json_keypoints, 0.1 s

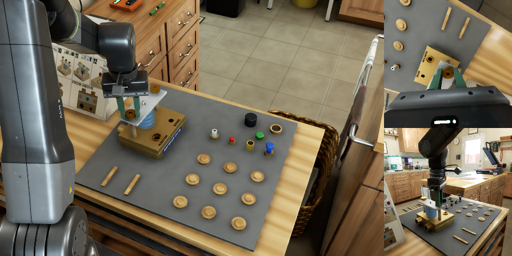R 487 123 975, 0 0 -100, -51 86 0, 27. Base. Camera -120 -365 1677, 63 32 -71, 44 -90 -1
{"arm": {"points": [487.4, 123.4, 1095.1, 499.5, 103.1, 975.2, 475.4, 143.4, 975.1]}, "base": [0.0, 0.0, 0.000]}

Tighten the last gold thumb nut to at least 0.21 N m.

{"arm": {"points": [488.3, 123.8, 1094.7, 490.0, 104.3, 974.7, 486.4, 143.0, 974.6]}, "base": [0.1, 0.0, 0.000]}
